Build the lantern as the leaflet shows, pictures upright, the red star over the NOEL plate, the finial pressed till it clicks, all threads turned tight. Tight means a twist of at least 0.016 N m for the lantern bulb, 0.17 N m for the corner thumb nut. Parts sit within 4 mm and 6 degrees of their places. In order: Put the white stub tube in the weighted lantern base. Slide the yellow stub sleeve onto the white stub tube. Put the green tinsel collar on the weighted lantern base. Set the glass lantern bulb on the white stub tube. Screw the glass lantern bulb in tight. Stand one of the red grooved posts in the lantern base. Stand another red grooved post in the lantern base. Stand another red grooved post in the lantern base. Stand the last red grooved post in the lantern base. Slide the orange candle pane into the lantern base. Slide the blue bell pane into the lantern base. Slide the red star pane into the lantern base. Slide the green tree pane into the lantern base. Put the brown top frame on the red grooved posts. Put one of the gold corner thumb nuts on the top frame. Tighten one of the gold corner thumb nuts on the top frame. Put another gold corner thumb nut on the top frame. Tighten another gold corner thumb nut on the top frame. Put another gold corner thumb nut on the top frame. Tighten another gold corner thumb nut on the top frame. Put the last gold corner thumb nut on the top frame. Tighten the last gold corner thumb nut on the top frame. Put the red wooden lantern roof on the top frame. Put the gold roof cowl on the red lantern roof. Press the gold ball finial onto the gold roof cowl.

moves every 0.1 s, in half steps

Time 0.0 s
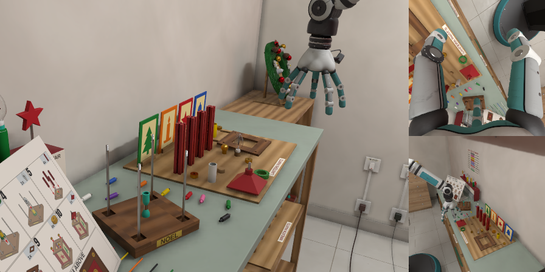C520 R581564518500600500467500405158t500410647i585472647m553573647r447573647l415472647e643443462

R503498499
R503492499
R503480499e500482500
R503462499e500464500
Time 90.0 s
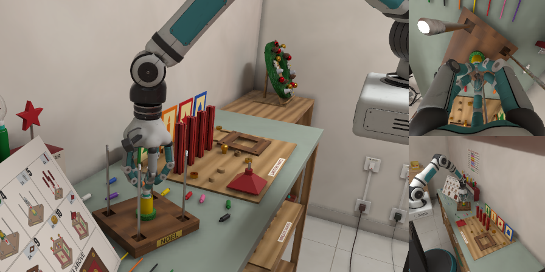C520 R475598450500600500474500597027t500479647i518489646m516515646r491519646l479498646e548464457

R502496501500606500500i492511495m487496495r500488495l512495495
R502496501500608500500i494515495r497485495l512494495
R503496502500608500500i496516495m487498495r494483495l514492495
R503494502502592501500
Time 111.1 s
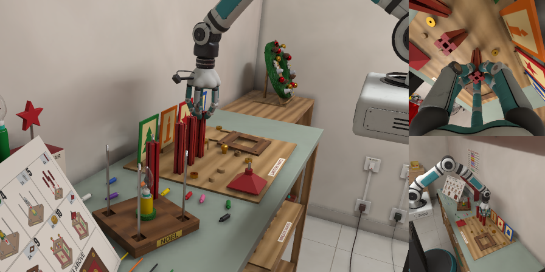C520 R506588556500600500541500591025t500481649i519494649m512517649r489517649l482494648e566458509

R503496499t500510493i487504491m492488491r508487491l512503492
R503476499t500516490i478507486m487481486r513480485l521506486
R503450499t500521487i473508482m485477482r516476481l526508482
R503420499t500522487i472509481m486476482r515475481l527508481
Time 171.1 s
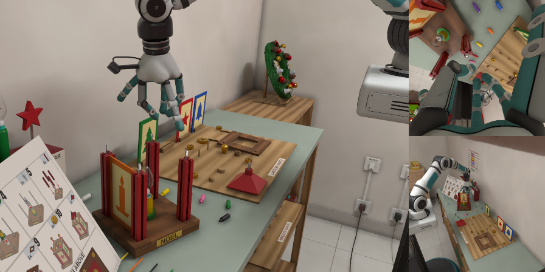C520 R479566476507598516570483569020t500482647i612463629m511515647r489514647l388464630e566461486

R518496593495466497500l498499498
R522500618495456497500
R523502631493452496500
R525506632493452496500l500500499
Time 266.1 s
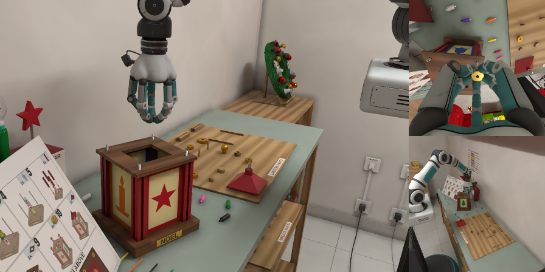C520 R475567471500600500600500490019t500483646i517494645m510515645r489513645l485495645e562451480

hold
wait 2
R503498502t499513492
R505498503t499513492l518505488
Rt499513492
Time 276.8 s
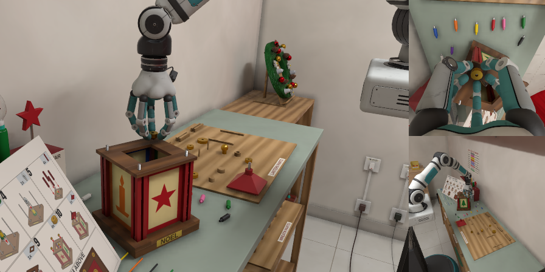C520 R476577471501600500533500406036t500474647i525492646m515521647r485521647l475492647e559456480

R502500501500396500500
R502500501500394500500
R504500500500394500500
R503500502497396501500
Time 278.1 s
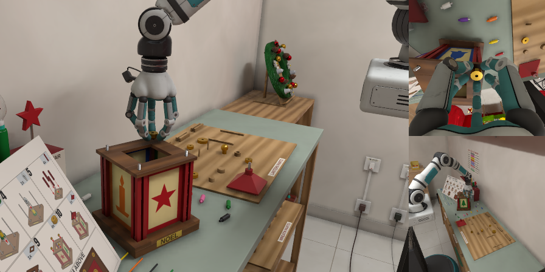C520 R476577472500600500599500489032t500476647i524492646m514519647r486520647l476492647e559456480

R502498501500502500500t500505500i496501500m497496500r503496500l505502500
R502498501500506500500t500505500i495501500m497496500r503495500l505502500
R504498500500522500500t500501499i498501499m498498499r501498499l502501499
R504498500500544500500t500505497i492503496m495493496r505493496l508502496
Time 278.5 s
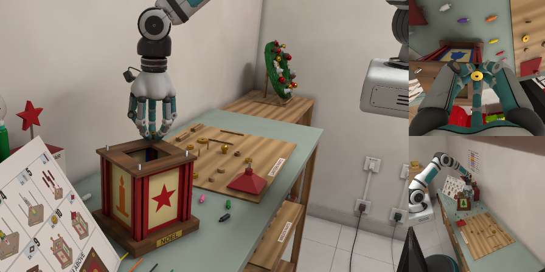C520 R475577471500600500598500482023t500481647i518494647m512516647r489516647l481494647e559456480

R502500501500574500500t500511494i485505491m490487491r509487491l515505491
R502498501500596500500t500516491i479508487m487483487r512483487l521506487
R503498502500606500500t500514492m487483487
R503496502500608500500r511483488
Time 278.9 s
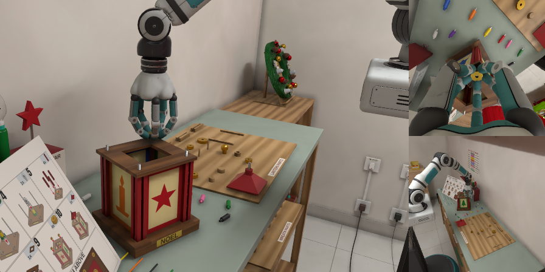C520 R475578472500600500568499427019t500483645i516494645m510514646r490514645l483495645e559456480

R502496501500608500500
R502496501500608500500
R502496501500608500500
R502496501500606500500
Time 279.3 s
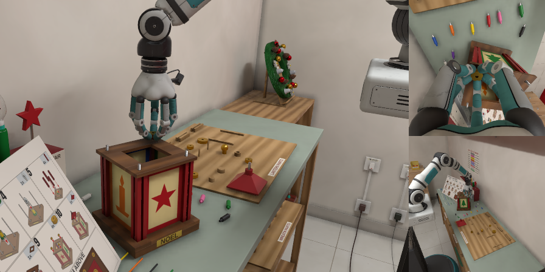C520 R475578471500600500495500400019t500483645i516494645m510514646r490514645l483495645e559456480

R502496501500606500500
R502496501500608500500
R502496501500608500500
R502496501500608500500
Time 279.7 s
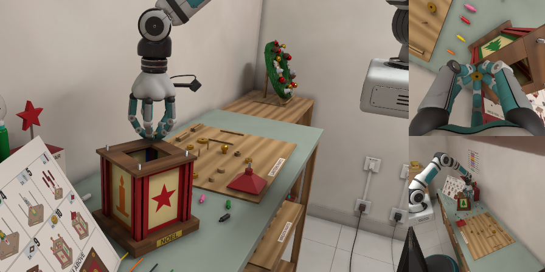C520 R475578471500600500425500434019t500483645i516494645m510514646r490514645l483495645e559456480

R503496502500608500500
R503496502500608500500
R502496501500608500500i481509487m489483487r510483488
R502496501500608500500
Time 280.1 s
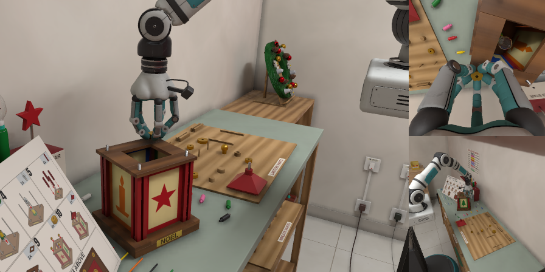C520 R475578471500600500400500507019t500483645i516494645m510514646r490514645l483495645e559456480

R503496502500608500500
R503496502500608500500
R503496502500608500500
R503496502500606500500
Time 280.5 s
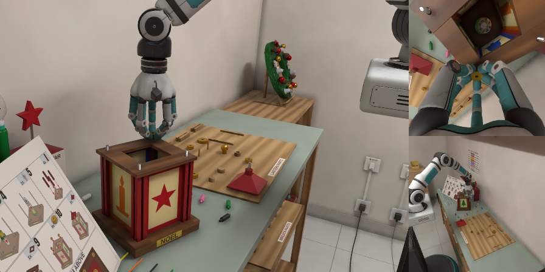C520 R475578471500600500436500577019t500483645i516494645m510514645r490514645l483495645e559456480

R503496502500606500500
R503496502500608500500
R503498502500608500500
R503498502500608500500
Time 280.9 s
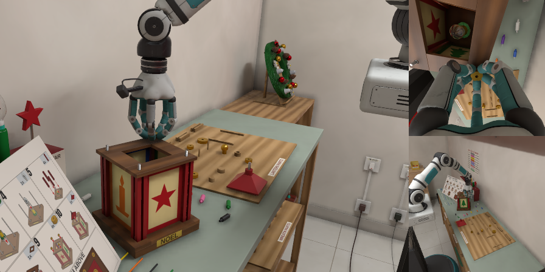C520 R475578471500600500509500600019t500483645i516494645m510514645r490514645l483495645e559456480

R503496502500608500500
R503496502500608500500m489483488r509483488l520505488
R504496500500608500500
R503496499502608501500
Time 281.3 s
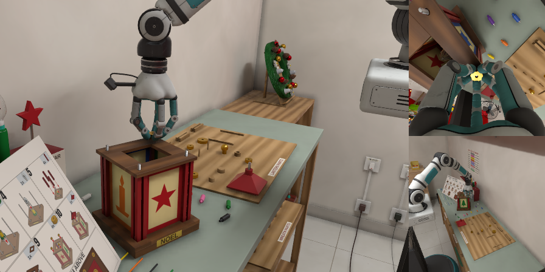C520 R475578472500600499578500563019t500483645i516494645m510514645r490514645l483494646e559456480

R502496501502584501500
R502496501500542500500
hold
hold
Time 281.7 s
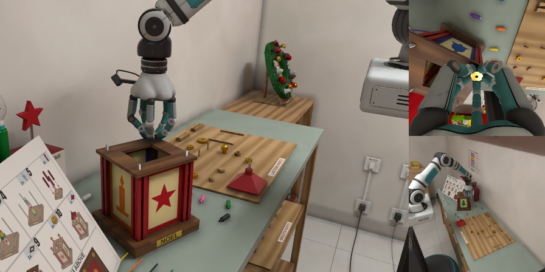C520 R475578472500600500596500529019t500483645i516494645m510514645r489514645l483494646e559456480

Rm490483488r510483489l519507488
hold
hold
R503496499
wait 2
Rt500507497i490505495m495491495r505491495l510503495
Rt500500501i499500500m500499500r500499500l501500500
R503494499500498500500t500499500i501500500m500501500r500501500l499500500
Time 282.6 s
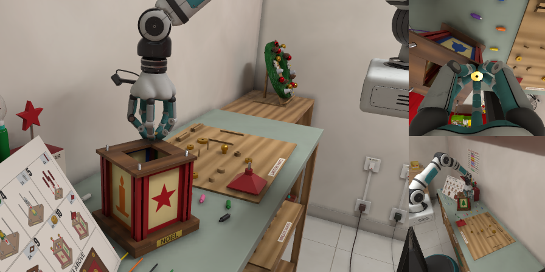C520 R475578471500600500596500529021t500482646i517494646m511515646r489515646l482494646e559456480

R503494502
R503494502500494500500t500499499i500500499m500500499r499500499l499500499
R503492502500482500500i500500499m500500499r499500499
R504492500500448500500t500495499i504498499m503503499r497503499l496498499
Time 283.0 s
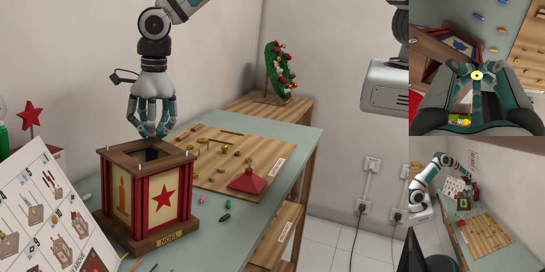C520 R475577471500600500592500540024t500480646i519494646m511517646r488516646l481494646e559456480

R503496499500414500500t500495500i506498500m504505500r497505500l495498500
R502498501500398500500t500495501r497504501l495498501
R503498502499396502500i504499501m502503501r498503501
R503498502499396502500m501501501
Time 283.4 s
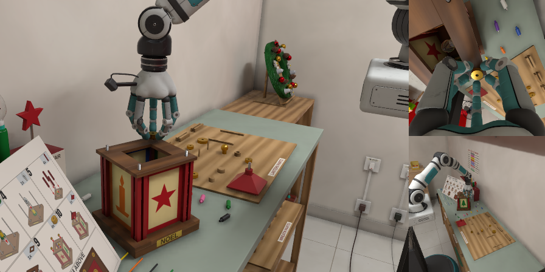C520 R475577471500600500541500591035t500475646i524492646m515521646r485520646l476492646e559456480

R503496502500394500500i501500501
R502498501500394500500t500499500
R502498501500396500500
R503498502500396500500
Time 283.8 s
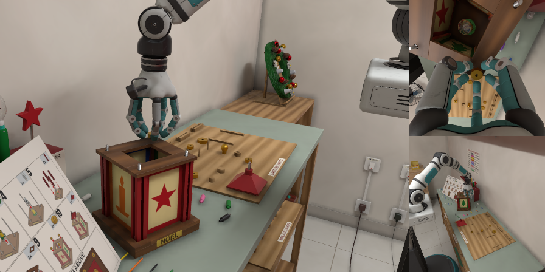C520 R475577471500600500474500597036t500474646i525492647m515521647r485521646l476492646e559456480

R503496502500394500500
R503496502500394500500
R502498501500396500500
R503498499500396500500
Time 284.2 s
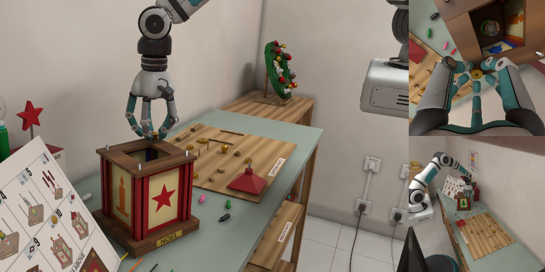C520 R475577471500600500409500542036t500474646i525492647m515521647r485521646l476492646e559456480

R503498499500394500500
R503496502500394500500
R503496502500396500500
R503498502500396500500
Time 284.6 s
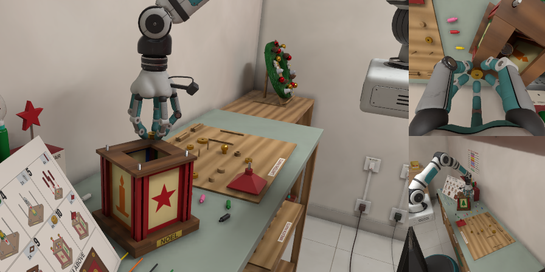C520 R475576471500600500406500466036t500474646i525492647m515521647r485521646l476492646e559455480

R503498499500396500500
R502498501500394500500
R502496501500394500500
R503498502500396500500
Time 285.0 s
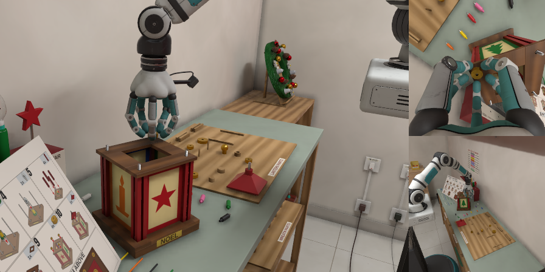C520 R475576471500600500457500410036t500474646i525492647m515521647r485521646l476492646e559456480

R504498500500396500500
R504498500500394500500
R502498501500394500500
R502500501499396502500
